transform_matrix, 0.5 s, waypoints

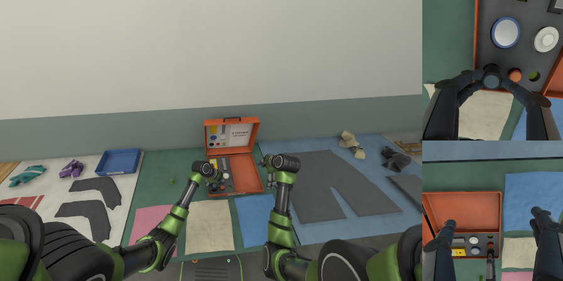R 508 -280 183, 0 0 -100, -98 -21 0, 126, tips 0 -75 146, 12 74 147, -12 74 147. L 486 -5 67, 0 0 -100, 17 -99 0, 28, tips 0 23 145, 12 -22 146, -12 -23 146. Base. Camera 112 2 900, 67 3 -74, 4 -100 0
right matrix: 0.205 -0.979 -0.003 0.508 -0.979 -0.205 0.001 -0.280 -0.002 0.003 -1.000 0.183; gripper: 0.126; thumb: 0.000 -0.075 0.146; index: 0.012 0.074 0.147; middle: -0.012 0.074 0.147
left matrix: 0.985 0.171 -0.001 0.486 0.171 -0.985 -0.005 -0.005 -0.002 0.004 -1.000 0.067; gripper: 0.028; thumb: 0.000 0.023 0.145; index: 0.012 -0.022 0.146; middle: -0.012 -0.023 0.146
base: 0.000 0.000 0.000

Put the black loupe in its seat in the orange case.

right matrix: 0.208 -0.978 -0.002 0.508 -0.978 -0.208 -0.003 -0.279 0.002 0.003 -1.000 0.184
left matrix: 0.983 0.181 -0.001 0.486 0.181 -0.983 0.000 -0.004 -0.001 0.000 -1.000 0.056; gripper: 0.014; thumb: 0.000 0.013 0.142; index: 0.012 -0.015 0.144; middle: -0.012 -0.013 0.144
